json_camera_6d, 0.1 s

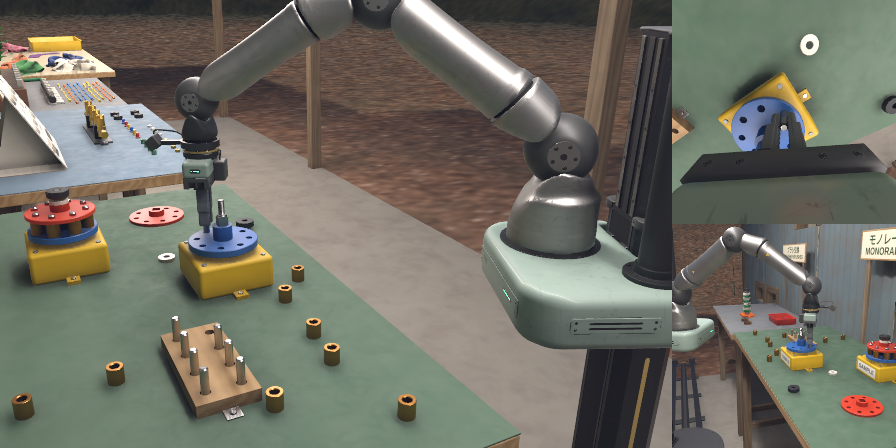R -246 -12 1213, 0 94 35, 1 -35 94, 11. Base. Camera 527, 0 -94 -35
{"arm": {"position": [-0.246, -0.012, 1.213], "rotation": [-1.000, -0.005, 0.010, 0.011, -0.354, 0.935], "gripper": 0.011}, "base": [0.000, 0.000, 0.000]}

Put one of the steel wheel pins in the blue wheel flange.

{"arm": {"position": [-0.246, -0.011, 1.213], "rotation": [-1.000, -0.005, 0.010, 0.012, -0.354, 0.935], "gripper": 0.022}, "base": [0.000, 0.000, 0.000]}
